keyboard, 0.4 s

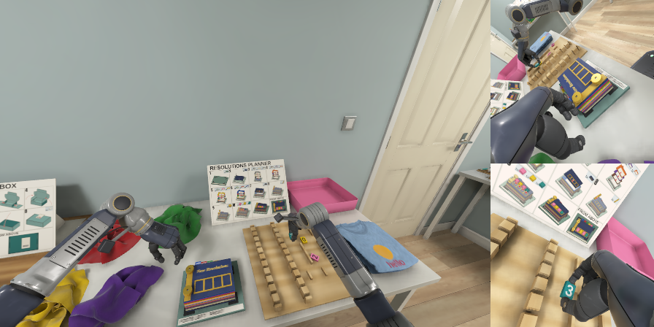R 199 563 513, 0 100 0, 2 0 100, 15, tips 15 25 124, 15 66 126, 7 44 64, -10 41 58, -22 41 53. L -251 511 364, 0 100 0, -100 0 -3, 34, tips 15 -22 124, 23 -71 126, 6 -71 125, -10 -40 66, -22 -39 59. Base. Head -12 24. Camera 619, 0 41 91, 100 0 0

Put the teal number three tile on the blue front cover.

R> a68 r43 s51 i2 q4 j2 x15
